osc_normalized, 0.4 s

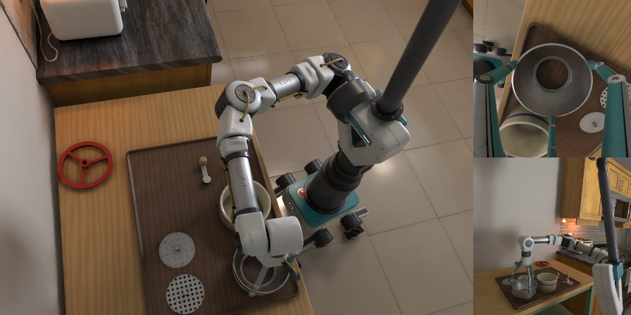R 541 189 77, 0 0 -100, 94 -34 0, 159, tips 0 -85 200, 74 43 201, -75 43 200. Camera 817 302 1163, -30 -36 -88, -87 48 11

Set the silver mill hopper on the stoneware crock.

[-0.002, -0.011, 0.475, 0.000, 0.000, 0.000, -0.64, 0.000, 0.000, 0.000, 0.000, 0.000, 0.000, 0.000, 0.000, 0.000]
